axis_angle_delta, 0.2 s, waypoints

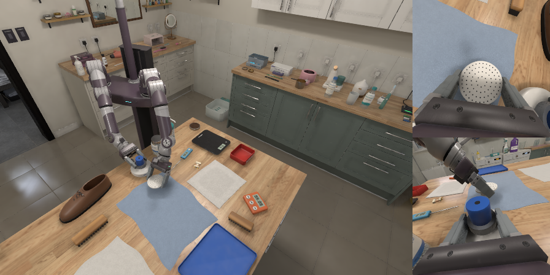R 491 318 65, 36 88 -30, 93 -37 1, 61. L 578 459 54, 56 -14 -82, -23 -97 1, 86. Base. Camera 1187 881 960, -74 -19 -65, -28 96 3

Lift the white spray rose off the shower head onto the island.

right position: 0.0 0.0 -0.2; rotation: -0.78 0.62 0.11 0.4; gripper: 5.1
left position: 0.4 0.8 -2.4; rotation: 0.14 -0.22 0.96 1.6; gripper: 7.6
base: 0.0 0.0 0.0
